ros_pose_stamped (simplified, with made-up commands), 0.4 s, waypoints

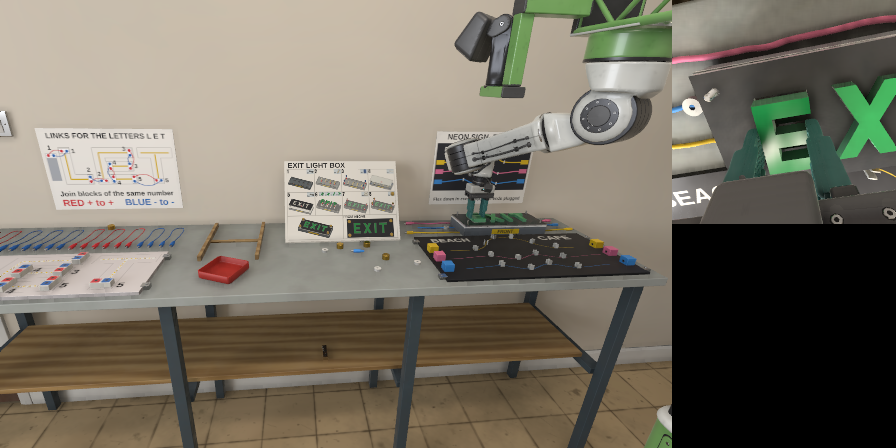R 902 -62 68, 0 0 -100, 0 -100 0, 40. Base. Camera -379 644 537, 93 -11 -36, -11 -99 2
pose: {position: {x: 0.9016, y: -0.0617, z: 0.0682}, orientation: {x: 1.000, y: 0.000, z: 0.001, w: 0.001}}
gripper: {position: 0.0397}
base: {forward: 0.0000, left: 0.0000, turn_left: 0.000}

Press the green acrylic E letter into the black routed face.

pose: {position: {x: 0.9014, y: -0.0626, z: 0.0547}, orientation: {x: 1.000, y: -0.004, z: 0.001, w: 0.001}}
gripper: {position: 0.0007}
base: {forward: 0.0001, left: -0.0002, turn_left: 0.000}
